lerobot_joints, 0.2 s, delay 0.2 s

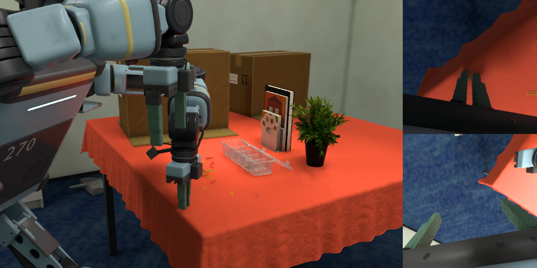R joints 146 25 -90 93 -68 98 -110, 497 -89 273, 0 0 -100, 0 100 0, 110. L joints 119 36 -101 114 82 -79 74, 446 129 12, -1 -2 -100, 10 99 -2, 10. Torso joints 322. Camera 760 -740 469, -28 92 -28, 96 29 0
{"right_j1.pos": 145.7, "right_j2.pos": 24.7, "right_j3.pos": -90.3, "right_j4.pos": 93.3, "right_j5.pos": -68.5, "right_j6.pos": 97.9, "right_j7.pos": -109.9, "right_grip.pos": 100, "left_j1.pos": 118.8, "left_j2.pos": 35.9, "left_j3.pos": -100.7, "left_j4.pos": 114.4, "left_j5.pos": 82.5, "left_j6.pos": -78.7, "left_j7.pos": 73.7, "left_grip.pos": 9, "t1.pos": 322.5}

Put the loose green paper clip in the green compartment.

{"right_j1.pos": 145.9, "right_j2.pos": 24.6, "right_j3.pos": -90.2, "right_j4.pos": 93.1, "right_j5.pos": -68.4, "right_j6.pos": 98.0, "right_j7.pos": -110.0, "right_grip.pos": 100, "left_j1.pos": 117.8, "left_j2.pos": 34.0, "left_j3.pos": -99.4, "left_j4.pos": 112.8, "left_j5.pos": 82.2, "left_j6.pos": -79.7, "left_j7.pos": 107.9, "left_grip.pos": 9, "t1.pos": 320.8}
